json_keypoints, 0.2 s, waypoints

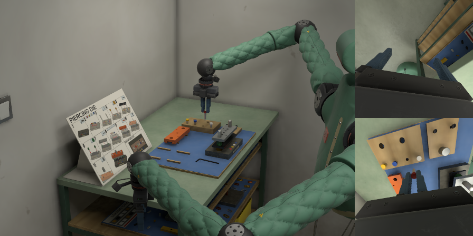R 557 -649 132, 0 0 -100, -91 42 0, 14. L 814 91 -3, 0 0 -100, 0 -100 0, 110. Base. Camera 682 1642 960, 0 -94 -35, -100 0 0
{"right": {"points": [556.5, -648.3, 251.7, 572.3, -655.9, 131.7, 541.4, -641.7, 131.6]}, "left": {"points": [814.2, 91.3, 117.1, 814.0, 26.5, -3.0, 814.0, 156.5, -2.7]}, "base": [0.0, 0.0, 0.000]}

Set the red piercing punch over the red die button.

{"right": {"points": [542.8, -600.2, 263.4, 552.4, -604.9, 143.5, 534.2, -596.6, 143.4]}, "left": {"points": [813.6, 90.7, 117.7, 813.5, 25.9, -2.3, 813.5, 155.9, -2.2]}}
